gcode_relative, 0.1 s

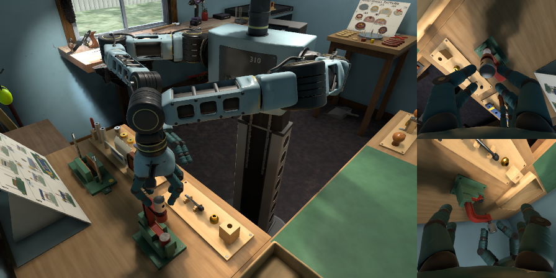R 479 -36 194, 37 52 -77, -44 83 35, 112, tips 19 -66 131, 19 66 131, -19 66 131, -19 -66 131. L 564 31 196, -1 0 -100, 63 -78 0, 33, tips 18 25 131, 19 -25 131, -19 -24 131, -19 24 131. Base. Camera 858 373 657, -67 -47 -57, -57 82 0

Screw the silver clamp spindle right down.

T2 G91 G1 X2.8 Y-0.8 Z0.1 A0.3 B-0.3 C11.7 S33.1
